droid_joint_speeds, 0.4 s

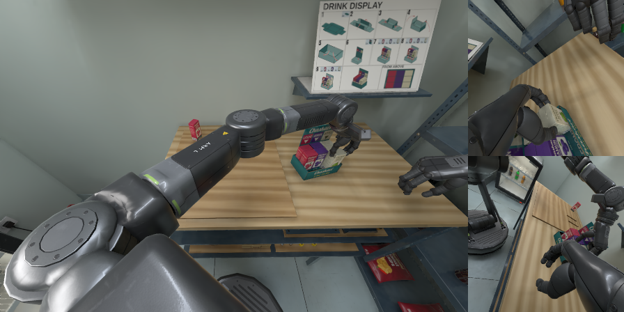R joints 85 24 -62 31 102 -103 -95, 588 -249 133, 0 -1 -100, -26 97 -1, 31, tips 15 24 124, 24 70 126, 7 70 126, -10 40 66, -22 39 60. L joints 89 0 -85 37 86 -55 -6, 673 -36 112, 1 4 -100, -75 67 2, 43, tips 15 -17 124, 24 -75 126, 6 -75 125, -10 -42 57, -22 -41 51. Torso joints 307. Base. Head 35 43. Camera 78 46 541, 58 41 -70, 57 -82 -2

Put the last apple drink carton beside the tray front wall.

[0.00, -0.01, 0.00, -0.01, 0.00, 0.00, 0.00, 0.68, 0.000, 0.000, 0.000, 0.000, 0.000, 0.000, 0.000, 0.000, 0.000, 0.000, 0.000, 0.000, 0.000, 0.000, 0.000, -0.05, -0.03, 0.04, -0.09, 0.03, 0.03, -0.08, 0.71, 0.000, 0.000, 0.000, 0.000, 0.000, 0.000, 0.000, 0.000, 0.000, 0.000, 0.000, 0.000, 0.000, 0.000, 0.000, 0.000, 0.000, 0.000, 0.000, 0.00, 0.00]
